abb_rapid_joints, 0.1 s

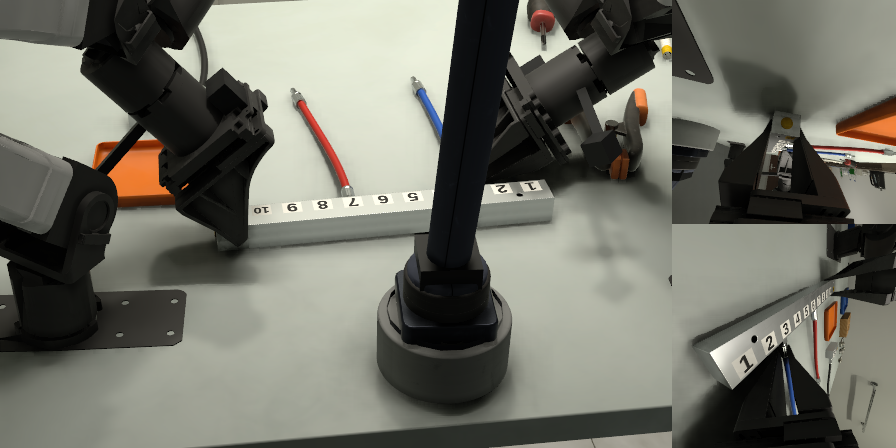R joints 27 6 147 -2 38 35, 224 -52 19, -8 84 -54, -7 54 84, 10. L joints 34 -45 160 38 61 -43, 164 164 17, 7 -62 -78, 99 10 1, 30. Camera -638 103 578, 82 -3 -58, -4 -100 -1
T_ROB_R: MoveAbsJ [26.6,5.6,147.5,-2.4,38.5,34.7], vmax, fine, tool0;
T_ROB_R: g_MoveTo 10.1;
T_ROB_L: MoveAbsJ [33.8,-45.2,159.9,37.8,61.4,-43.3], vmax, fine, tool0;
T_ROB_L: g_MoveTo 29.9;

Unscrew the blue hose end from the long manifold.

T_ROB_R: MoveAbsJ [26.6,5.5,147.4,-2.3,38.6,34.7], vmax, fine, tool0;
T_ROB_R: g_MoveTo 25.1;
T_ROB_L: g_MoveTo 19.9;
